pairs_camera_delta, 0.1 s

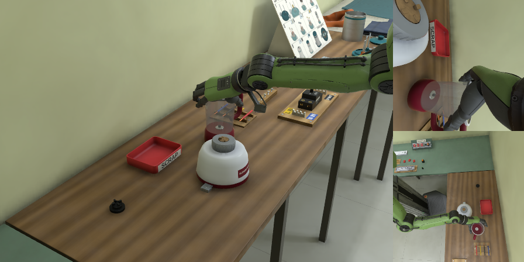R 62 -77 1255, 5 27 96, -100 -3 6, 96, tips 15 -13 123, 21 105 125, 4 106 125, -13 107 122. Base. Camera 656, 0 -88 -48

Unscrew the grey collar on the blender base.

position x=+0 y=-1 z=+0 rotation rx=-0.1 ry=+0.0 rz=-0.1 thumb thumb_x=+0 thumb_y=+0 thumb_z=+1 index index_x=+0 index_y=+2 index_z=+0 middle middle_x=+0 middle_y=+0 middle_z=+0 ring ring_x=+0 ring_y=+0 ring_z=+0 | base forward=+0 left=+0 turn_left=+0.0
